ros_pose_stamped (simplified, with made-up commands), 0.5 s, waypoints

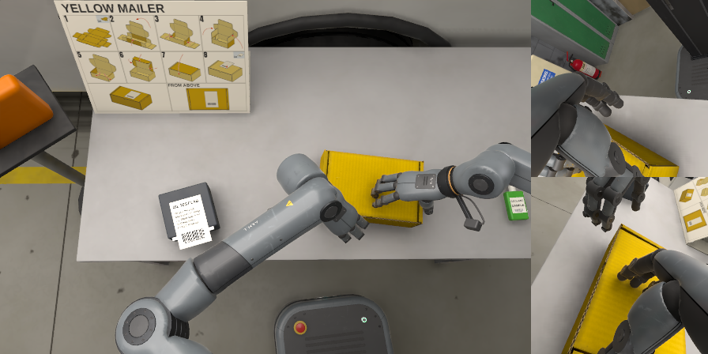R 459 -104 99, -15 -5 -99, 35 93 -10, 96, tips 17 -13 122, 29 106 123, 6 110 123, -18 107 121. L 442 68 121, 18 -14 -97, 74 67 4, 87, tips 17 5 124, 28 -98 125, 6 -99 125, -17 -99 121. Base. Camera 326 243 1014, 25 -4 -97, -11 -99 1
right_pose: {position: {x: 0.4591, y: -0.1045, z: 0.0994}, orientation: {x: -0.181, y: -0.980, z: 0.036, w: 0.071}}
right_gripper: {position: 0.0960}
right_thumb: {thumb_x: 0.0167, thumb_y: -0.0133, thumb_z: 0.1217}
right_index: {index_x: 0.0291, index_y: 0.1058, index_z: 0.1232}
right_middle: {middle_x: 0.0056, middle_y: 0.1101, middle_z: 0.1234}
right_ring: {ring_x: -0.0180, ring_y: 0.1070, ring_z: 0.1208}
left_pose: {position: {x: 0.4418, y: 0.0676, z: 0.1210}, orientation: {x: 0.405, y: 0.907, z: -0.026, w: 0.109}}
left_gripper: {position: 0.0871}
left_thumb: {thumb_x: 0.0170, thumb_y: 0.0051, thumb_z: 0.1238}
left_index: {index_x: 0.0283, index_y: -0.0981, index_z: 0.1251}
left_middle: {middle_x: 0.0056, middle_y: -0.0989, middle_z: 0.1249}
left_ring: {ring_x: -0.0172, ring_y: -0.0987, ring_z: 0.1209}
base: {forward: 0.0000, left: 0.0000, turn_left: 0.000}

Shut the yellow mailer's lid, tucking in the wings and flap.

right_pose: {position: {x: 0.4595, y: -0.1084, z: 0.0921}, orientation: {x: -0.185, y: -0.978, z: 0.050, w: 0.078}}
right_gripper: {position: 0.0881}
right_thumb: {thumb_x: 0.0169, thumb_y: -0.0129, thumb_z: 0.1222}
right_index: {index_x: 0.0292, index_y: 0.1048, index_z: 0.1238}
right_middle: {middle_x: 0.0056, middle_y: 0.0931, middle_z: 0.1274}
right_ring: {ring_x: -0.0184, ring_y: 0.1070, ring_z: 0.1208}
left_pose: {position: {x: 0.4431, y: 0.0671, z: 0.1204}, orientation: {x: 0.404, y: 0.908, z: -0.029, w: 0.108}}
left_gripper: {position: 0.0873}
left_thumb: {thumb_x: 0.0171, thumb_y: 0.0059, thumb_z: 0.1237}
left_index: {index_x: 0.0280, index_y: -0.0984, index_z: 0.1251}
left_middle: {middle_x: 0.0056, middle_y: -0.0991, middle_z: 0.1249}
left_ring: {ring_x: -0.0170, ring_y: -0.0981, ring_z: 0.1208}
